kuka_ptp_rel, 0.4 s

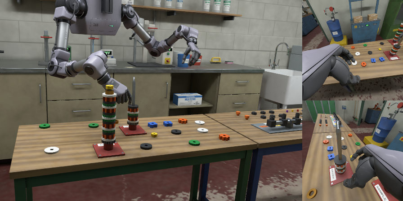R joints 6 18 105 49 -80 -3, 475 -238 159, -19 40 -89, 94 34 -5, 42, tips 15 7 124, 24 84 126, 5 43 72, -11 40 63, -27 38 57. L joints 13 45 115 73 -82 16, 483 317 322, -18 -42 -89, -95 31 5, 45, tips 15 -17 124, 23 -77 125, 5 -77 125, -11 -40 66, -27 -38 59. Torso joints 622. Base. Camera 1377 -1170 493, -60 77 -24, 78 62 6

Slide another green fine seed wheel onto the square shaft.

R: PTP_REL {A1 -14.82, A2 9.07, A3 5.18, A4 5.62, A5 12.99, A6 1.20}
R: GRIP(40.9)
R: SET_ring({ring_x 0.1, ring_y -0.4, ring_z 1.0})
R: SET_little({little_x 0.2, little_y -0.8, little_z 1.3})
L: PTP_REL {A1 0.05, A2 0.00, A3 -0.05, A4 0.00, A5 -0.03, A6 -0.03}
